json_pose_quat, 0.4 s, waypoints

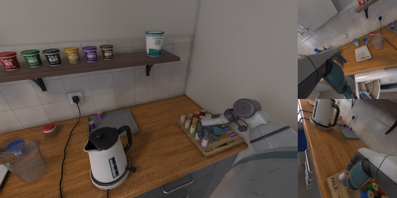R 327 -616 73, -1 0 -100, 95 32 -1, 13, tips 22 34 153, 24 80 155, 9 55 79. L 447 455 326, 0 0 -100, -100 0 0, 119, tips 21 14 152, 30 -130 154, 6 -130 154. Base. Head -39 32. Camera 120 -57 630, 66 -54 -52, -64 -77 0
{"right": {"position": [0.327, -0.616, 0.073], "rotation": [0.003, -0.584, -0.812, 0.001], "gripper": 0.013, "thumb": [0.022, 0.034, 0.153], "index": [0.024, 0.080, 0.155], "middle": [0.009, 0.055, 0.079]}, "left": {"position": [0.447, 0.455, 0.326], "rotation": [0.000, -0.707, 0.707, 0.000], "gripper": 0.119, "thumb": [0.021, 0.014, 0.152], "index": [0.030, -0.130, 0.154], "middle": [0.006, -0.130, 0.154]}, "base": [0.000, 0.000, 0.000], "head": [-0.689, 0.551]}

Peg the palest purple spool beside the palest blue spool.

{"right": {"position": [0.326, -0.616, 0.069], "rotation": [0.002, -0.584, -0.812, 0.001], "gripper": 0.019, "thumb": [0.022, 0.030, 0.153], "index": [0.024, 0.084, 0.155], "middle": [0.009, 0.055, 0.080]}}
